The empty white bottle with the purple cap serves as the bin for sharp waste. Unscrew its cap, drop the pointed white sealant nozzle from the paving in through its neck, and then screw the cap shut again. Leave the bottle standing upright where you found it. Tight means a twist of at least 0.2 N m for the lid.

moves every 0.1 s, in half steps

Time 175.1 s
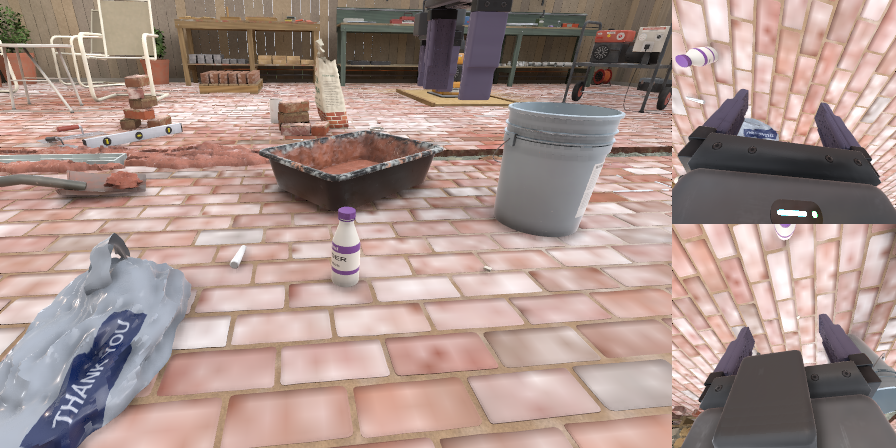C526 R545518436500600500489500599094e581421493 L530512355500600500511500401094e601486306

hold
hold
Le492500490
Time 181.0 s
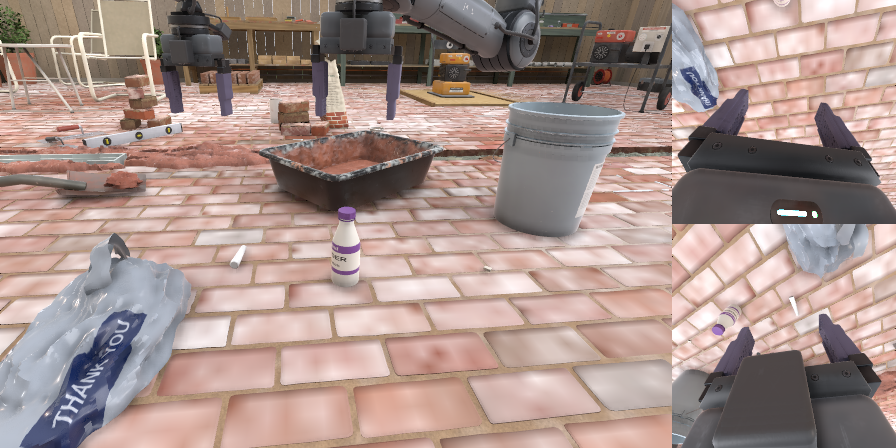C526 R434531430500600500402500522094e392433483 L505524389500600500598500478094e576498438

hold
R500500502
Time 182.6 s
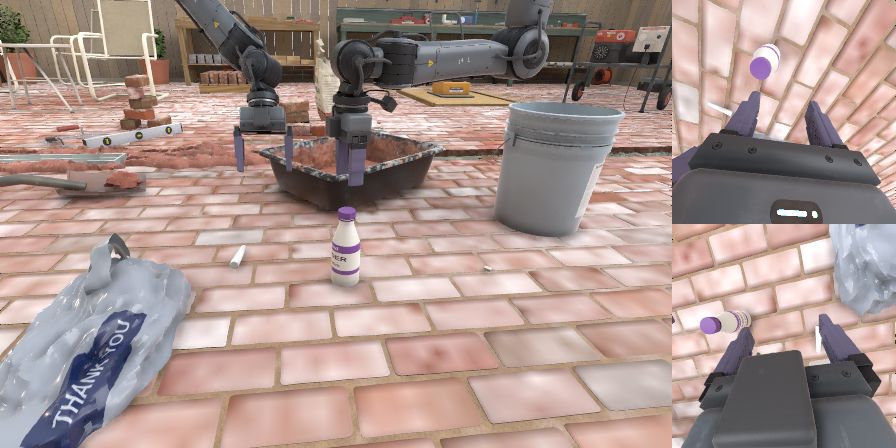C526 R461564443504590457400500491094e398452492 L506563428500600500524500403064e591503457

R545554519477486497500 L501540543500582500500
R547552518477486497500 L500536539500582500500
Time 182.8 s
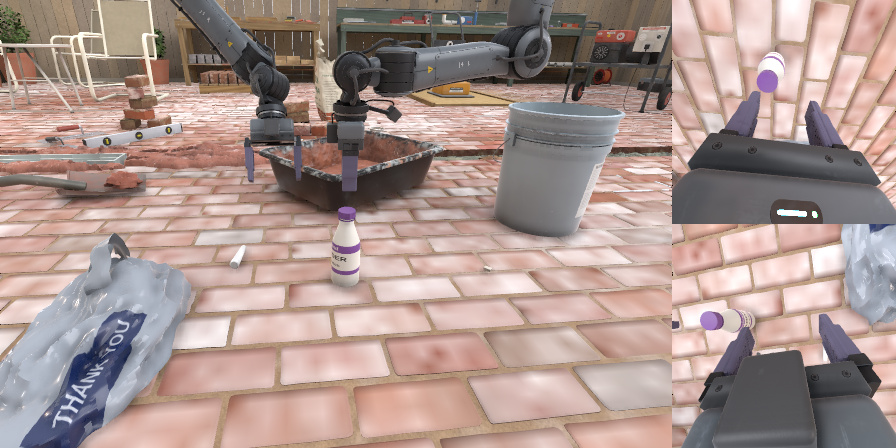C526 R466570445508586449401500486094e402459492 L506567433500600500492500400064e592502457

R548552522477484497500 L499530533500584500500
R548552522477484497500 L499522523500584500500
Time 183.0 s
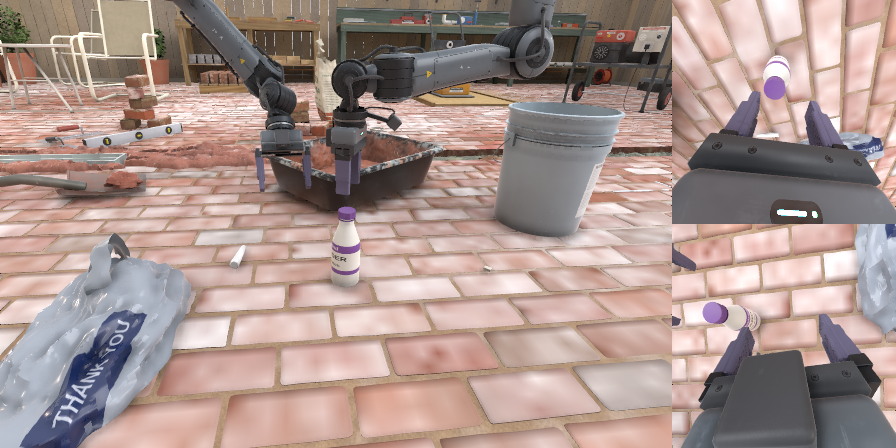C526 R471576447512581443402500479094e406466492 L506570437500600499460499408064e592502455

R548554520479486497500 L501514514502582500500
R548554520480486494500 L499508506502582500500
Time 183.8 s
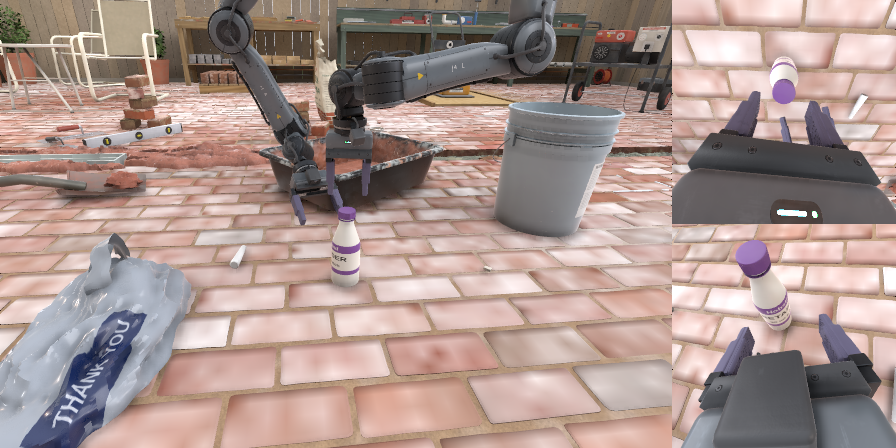C526 R493599457535557425409500458094e435492497 L505574439500600500401500513064e587501444

R533540511484490493500 L501508504500564500500
R519528502489494496500 L500510502500542500500
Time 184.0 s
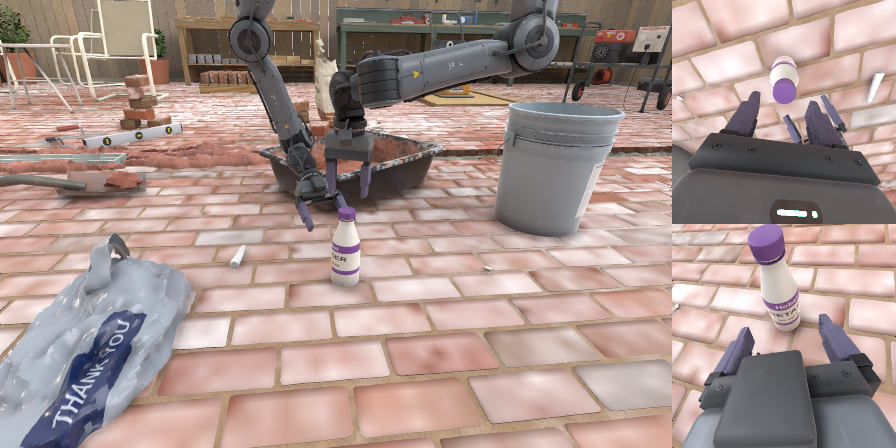C526 R496603458539551424411500455094e446496500 L506575440500600500406500534064e585500440

R507516496495498497500 L500508500500518500500
L498504500500506500500
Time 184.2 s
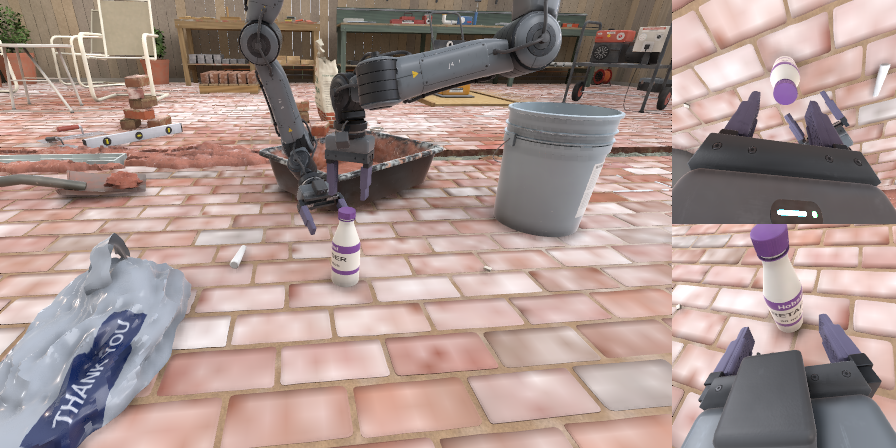C526 R497604457540550423411501454094e452498501 L506576440500600500408500539064e585500438

hold
R496502501
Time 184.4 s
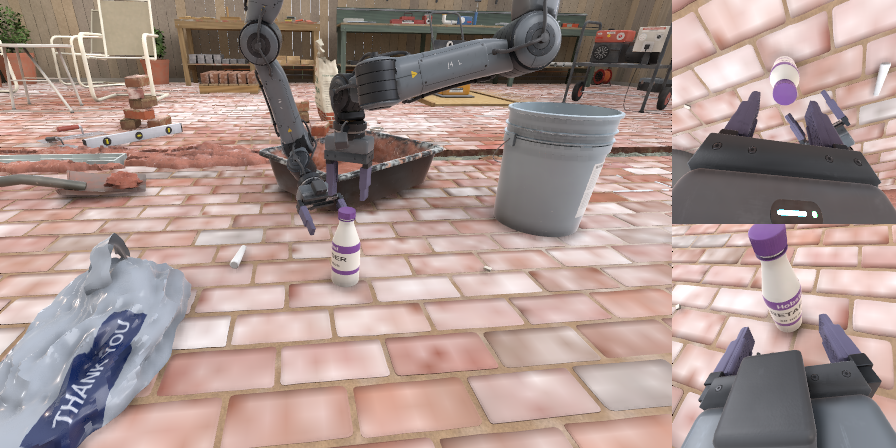C526 R497604457540550423411501454094e452498501 L506576440500600500408500539064e585499437

hold
hold
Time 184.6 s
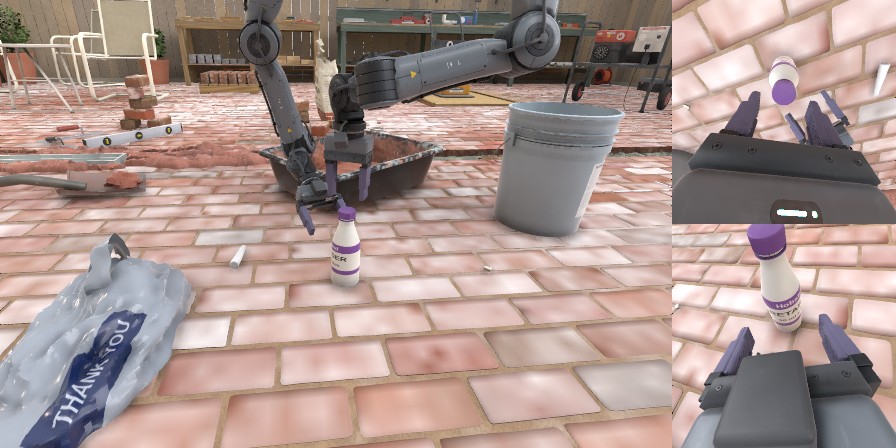C526 R497605458540550423411501454094e452498501 L505576440500600500408500539064e585499438

hold
hold
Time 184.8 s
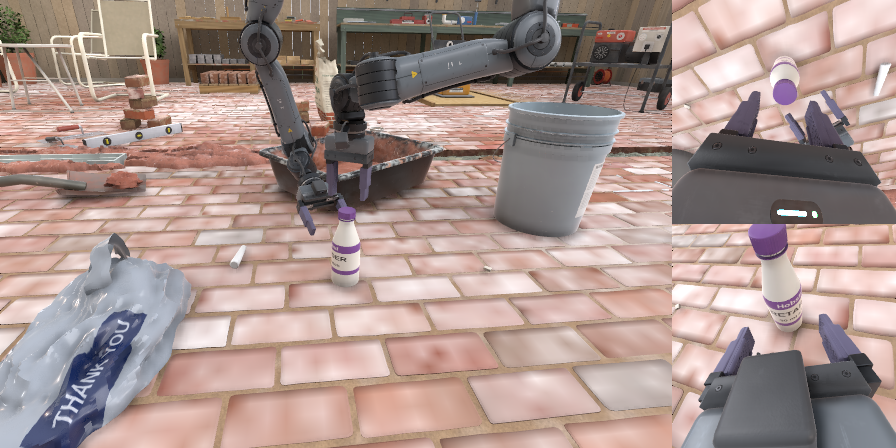C526 R497605457540550423411501454094e452498501 L506576440500600500408500539064e585499438

R504504489 L498506500
R511510475498500500500 L498512500
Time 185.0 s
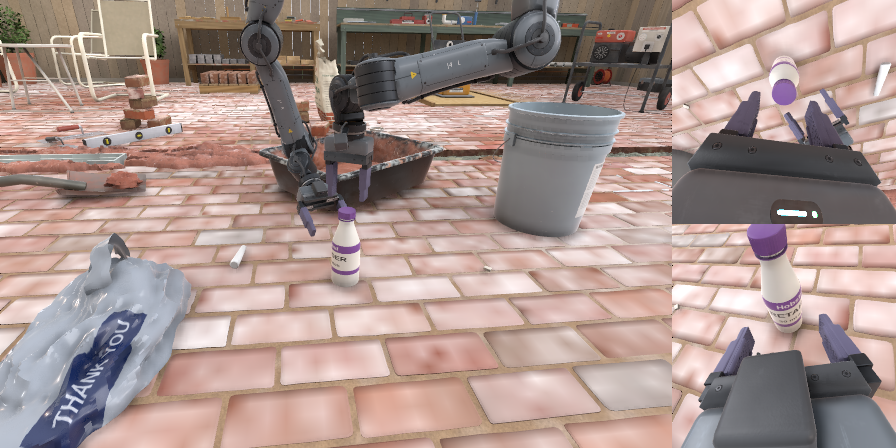C526 R497605456540550423411500454094e453498500 L505577440500600500408500539064e585499437

R521518454 L500518498
R532524442 L504524499
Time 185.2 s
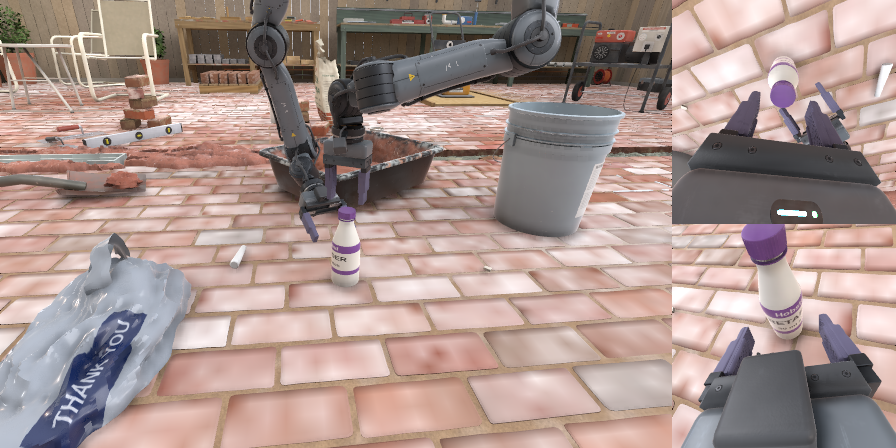C526 R500608451540550423411500454094e457500499 L505579440500600500408500539064e585499436

R534524439 L504528499
R529524444 L502528498
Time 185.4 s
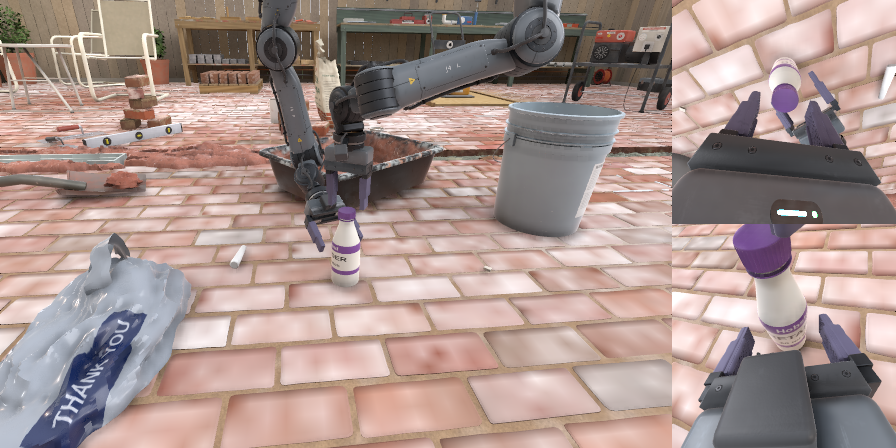C526 R504610444540549423411500454094e463501496 L506582440500600500408501539064e584499434

R522522452500500502500 L498526502
R518518463 L497526503
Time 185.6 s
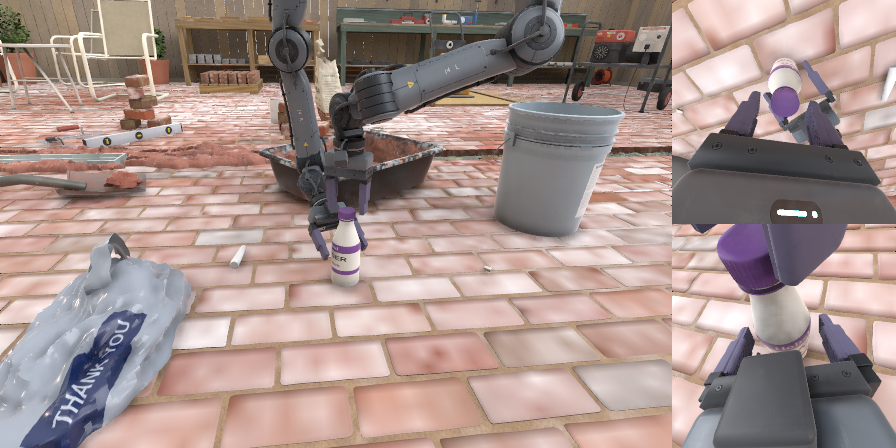C526 R506612439540550423411499454094e471502493 L506585440500600500408500539064e584498433

R512514473 L498520502
R509510484 L500512502
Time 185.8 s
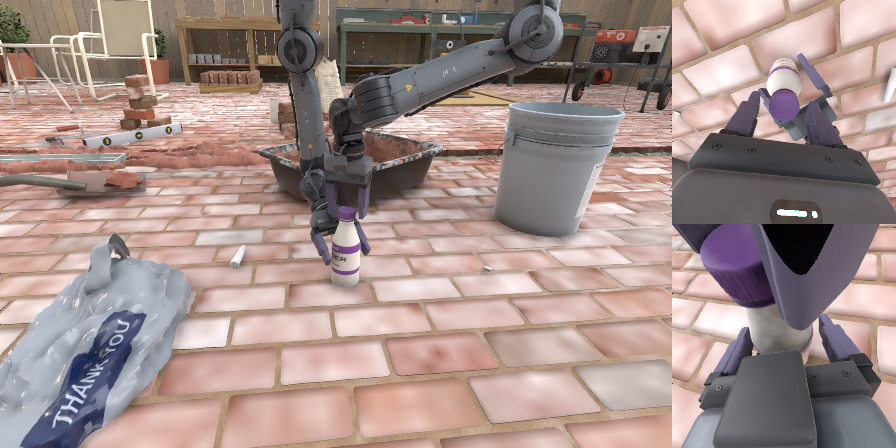C526 R507614436539550423411499454094e477503491 L506587440500600500408500539064e583498433

R507504492 L500506500
L498502500
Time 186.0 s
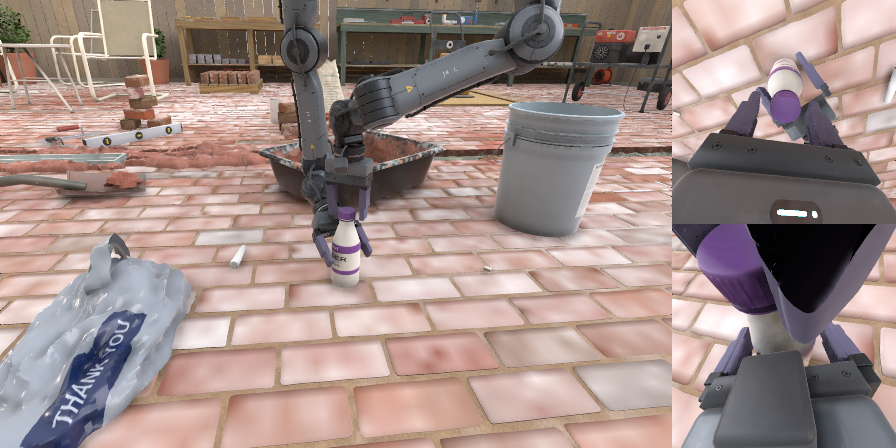C526 R508614435540550423411500454094e479503490 L506588440500600500408500539064e583498432

hold
hold
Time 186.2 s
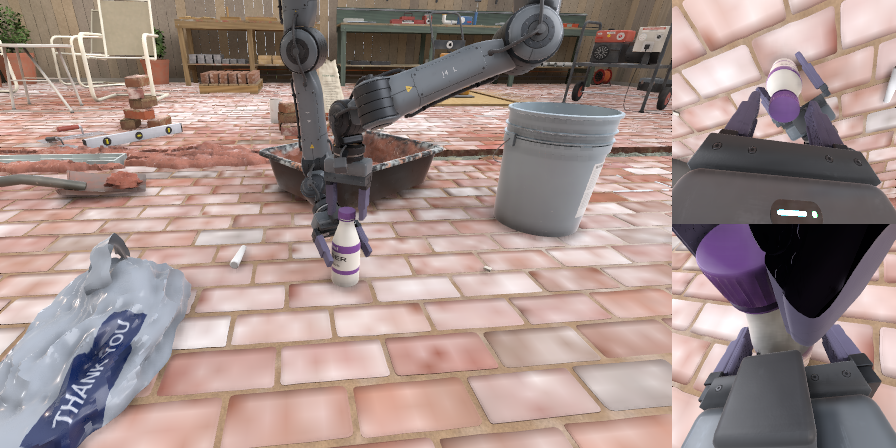C526 R508614436539550423411499454094e479503490 L505588440500600500408500539064e583498432

R500500498500500500460 L500500500502500502460
R502500498500500500460 L502500500502500500460
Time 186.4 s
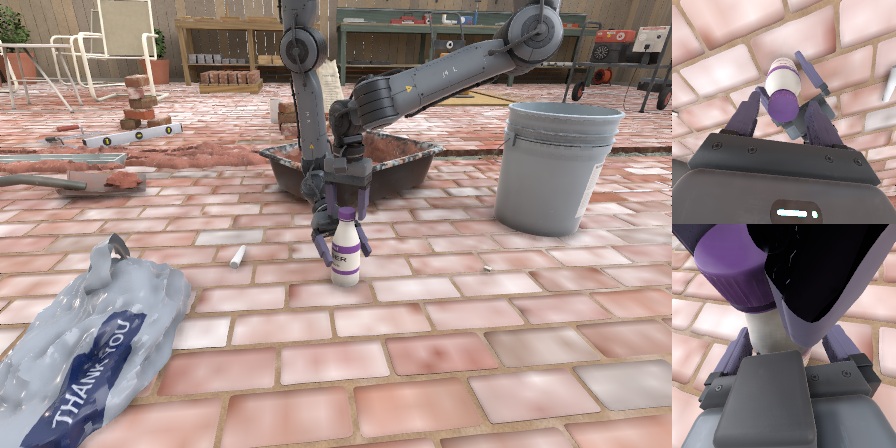C526 R508614435539550423411499454094e479503490 L505588440500600501408499539064e583498432

R502500500500500500460 L502500500500500500460
hold
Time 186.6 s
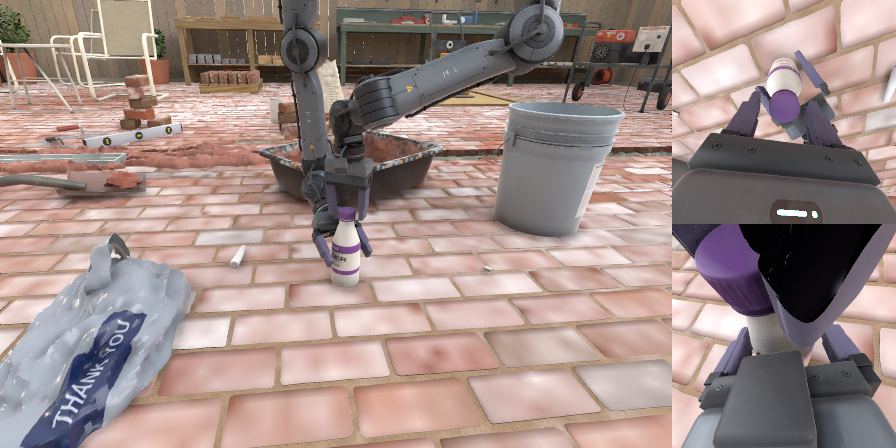C526 R508614435539550423411499454089e479503490 L506588440500600500408500539055e583498432

L500500500500500500460
R498500500500500500460 L500500500500500500460
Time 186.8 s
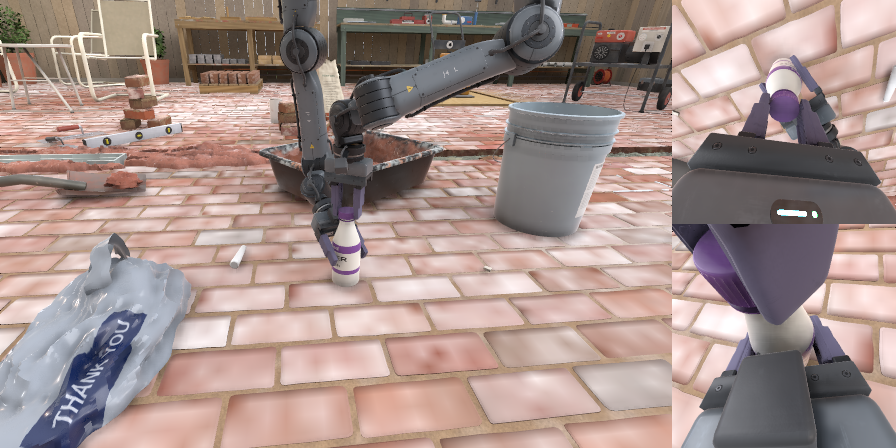C526 R508614435539550423411499454070e479503490 L506588440500600500408500539039e583498432

R500500500500500500460 L498500500500500500490
R500500500500500500490 L500500498500500500490
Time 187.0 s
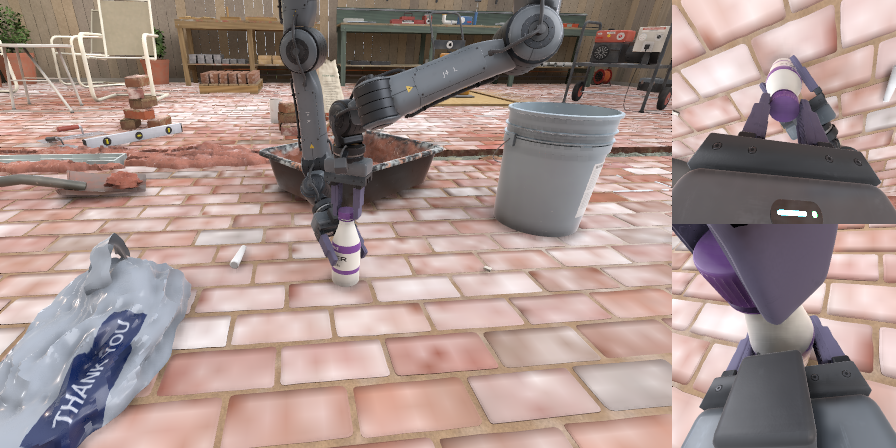C526 R508614435539550423411499454070e479503490 L506588440500600500408500539039e583498432

R500500500500500500490 L500500498500496500490
R500500500500500500490 L500500500500484500500
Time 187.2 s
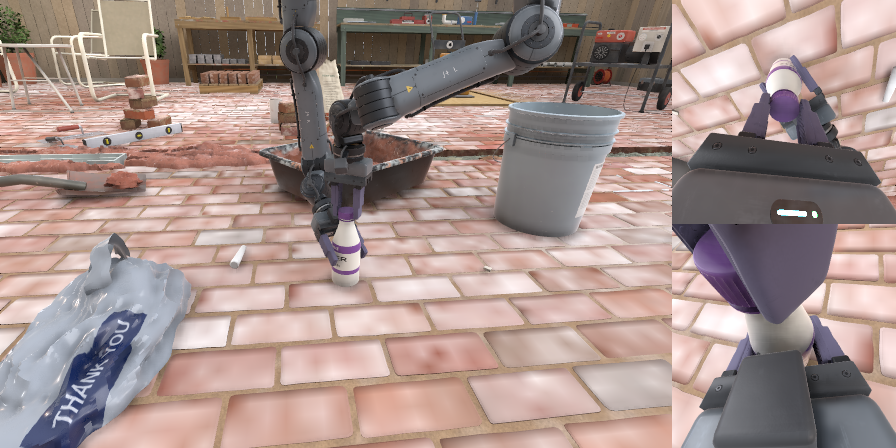C526 R508614435540550423411500454070e479503490 L505588440500600501407500537039e583498432

L500500500498468500500
L500500500498446500500
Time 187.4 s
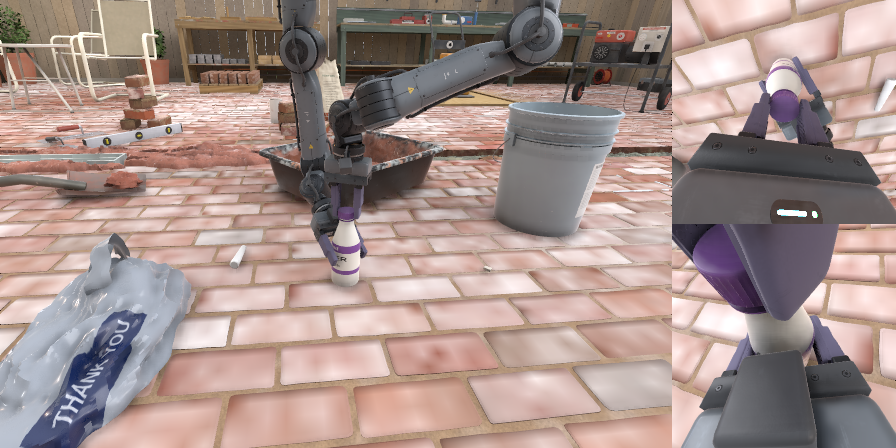C526 R508614435540550423412499453070e479503490 L505588440500600500403500524039e584498434

L500500500500428500500
L500500500500412500500
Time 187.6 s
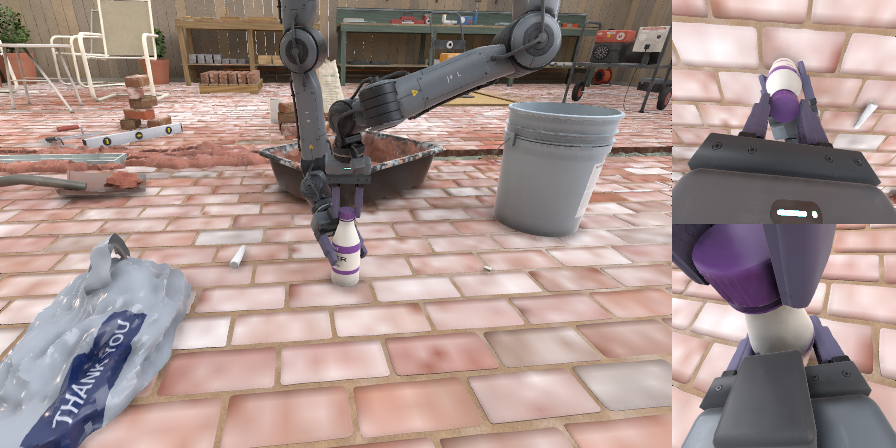C526 R508614435540550423411499454070e479503490 L505588440500600500400500493039e585500438

L500500500500400500500
L500500500500394500500
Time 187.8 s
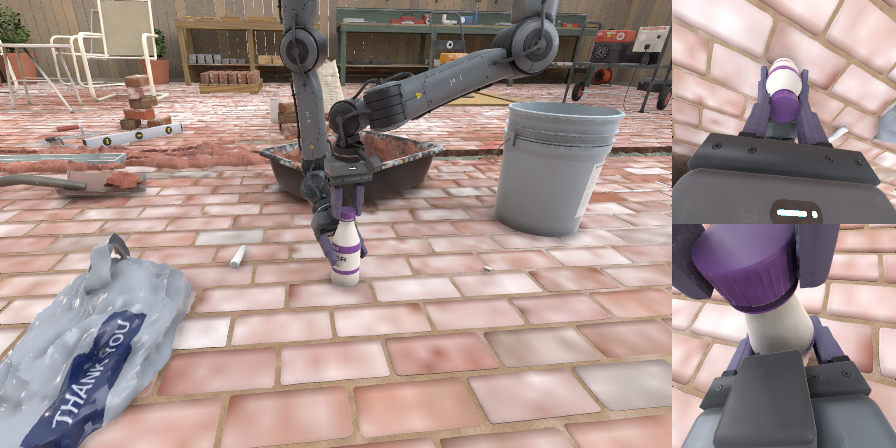C526 R508614435539550423411499454070e479503490 L505588440500600500411500455039e587501443

L500500500500394500500
L500500500498394500500
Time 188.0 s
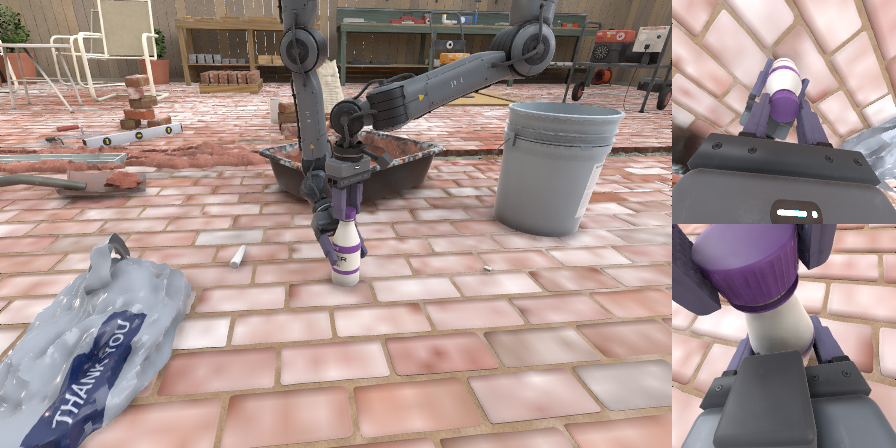C526 R508614435539550423411499454070e479503490 L505588440500600500436500423039e589502448

L500500500498394500500
L500500500500394500500
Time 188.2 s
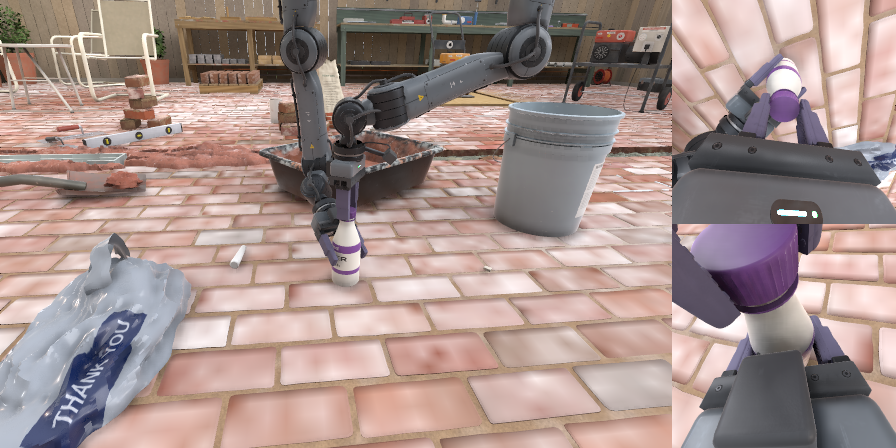C526 R508614435539550423411499454070e479503490 L505588440500600500472500404039e590502453

L500500500500394500500
L500500500498396500500
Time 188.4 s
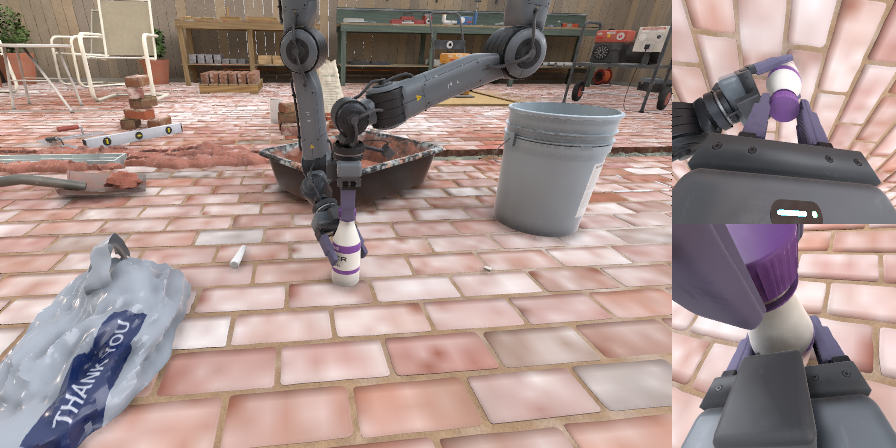C526 R508614435539550423411499454070e479503490 L505587440500600500513500401039e589503457

L500500500498396500500
L500500500500394500500
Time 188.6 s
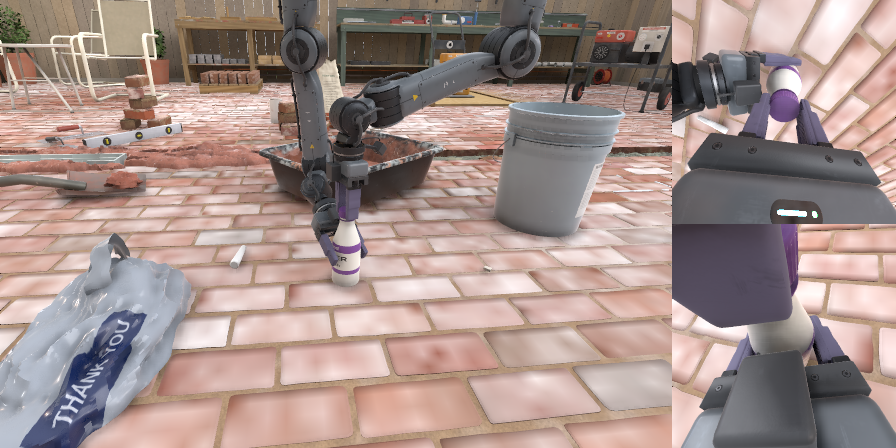C526 R508614435539550423411499454070e479503490 L505587440500600500551500414039e588502460

L500500500500394500500
L500500500500394500500
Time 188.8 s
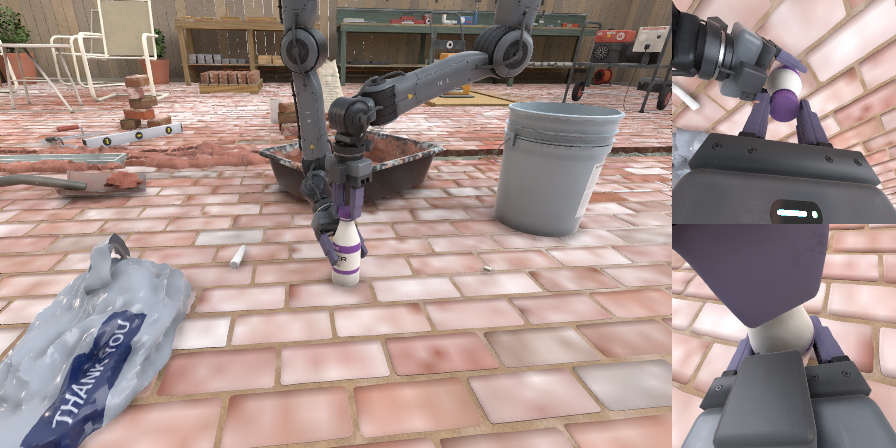C526 R508614435539550423411499454070e479503490 L505587440500600500581500442039e586502464

L500500500500394500500
L500500500500394500500
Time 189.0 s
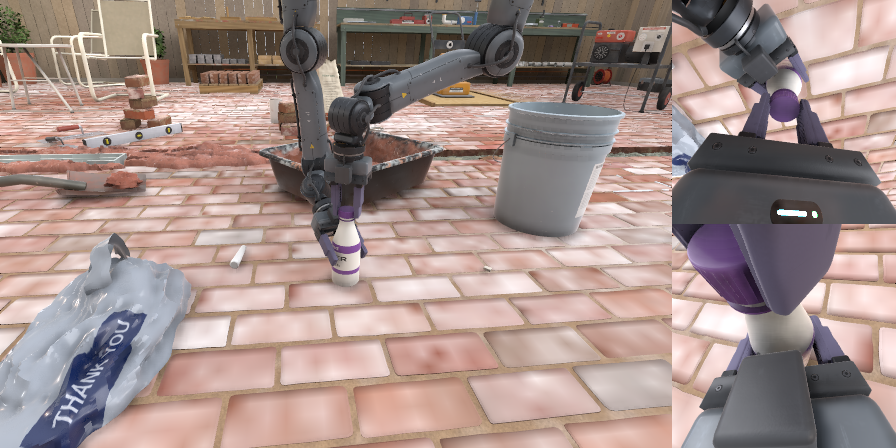C526 R508614435539550423411499454070e479503490 L505587440500600500598500479039e583501468

L500500500500394500500e470490531
L500500502498394500500e485496516
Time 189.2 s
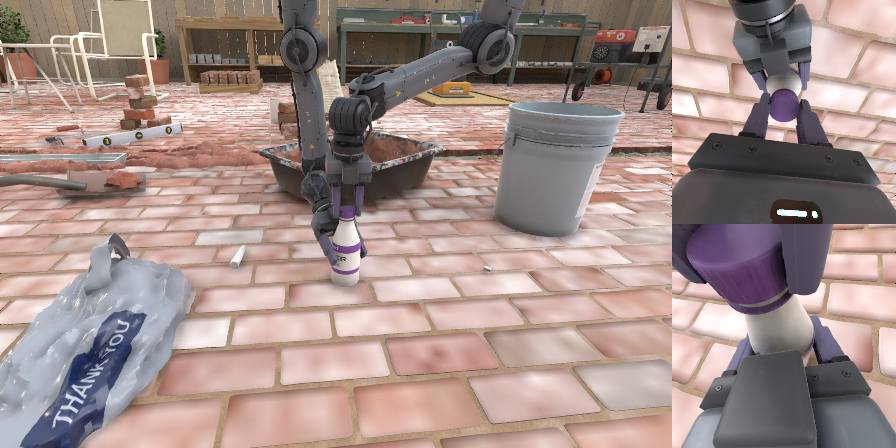C526 R508614436539550423411499454070e479503490 L505587440500600500598500520039e580500472

L500500500500394500500e497500503
L502500498500394500500e500500500
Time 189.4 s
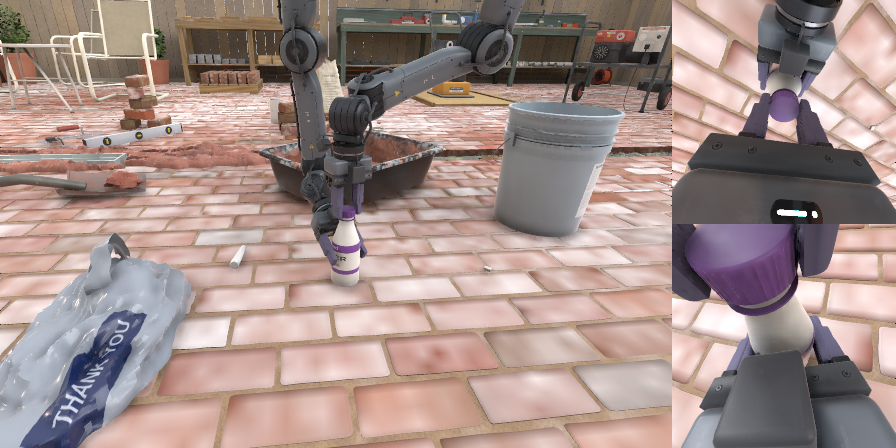C526 R508614436539550423411499454070e479503490 L505587440500600500582500557039e579500472

L502500498500394500500e500500500
L500500500500394500500e500500500
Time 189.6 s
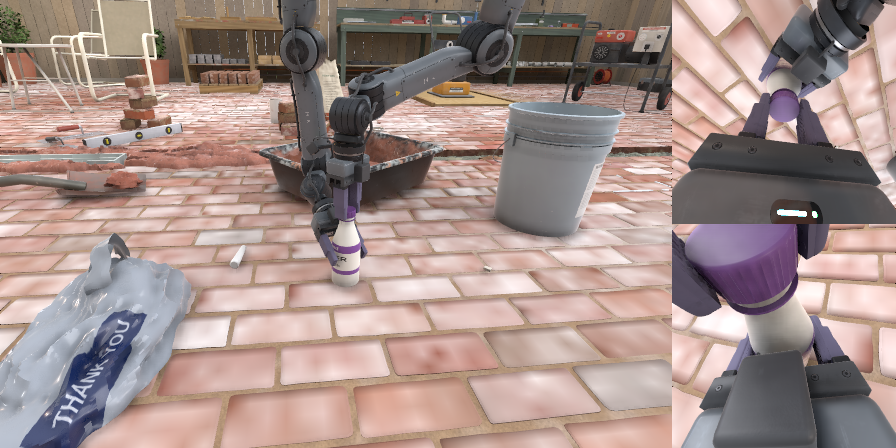C526 R508614435539550423411499454070e479503490 L506587440500600500553500585039e579500473

L498500502500394500500e500500500
L500500502500392500500e500500500
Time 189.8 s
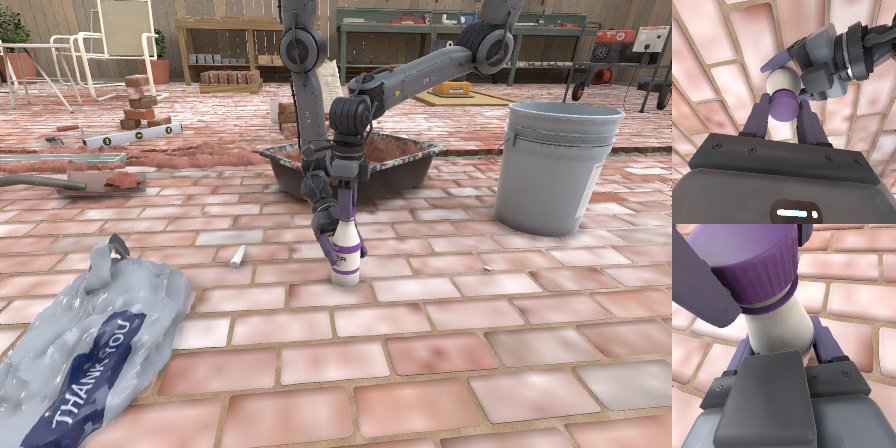C526 R508614435539550423411499454070e479503490 L505587440500600500515500599039e579500473

L500498500500400500500e500500500
L500492500500438500500
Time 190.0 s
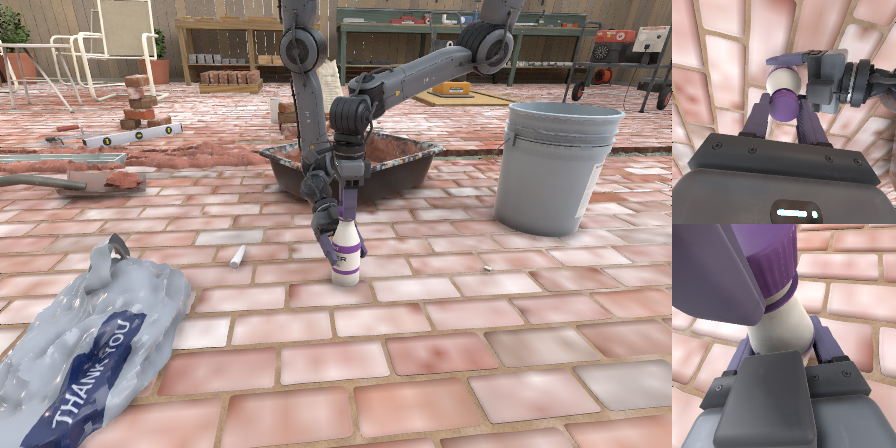C526 R508614435539550423411500454070e479503490 L506587440500600500481500598039e579500473

L500486500
L498490500
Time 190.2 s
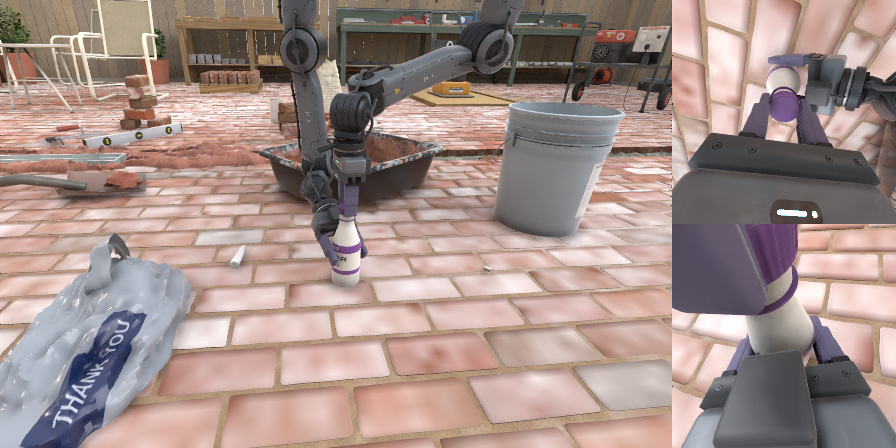C526 R508614435539550423411500454070e479503490 L506585440500600500477500597039e580500473

hold
hold
hold
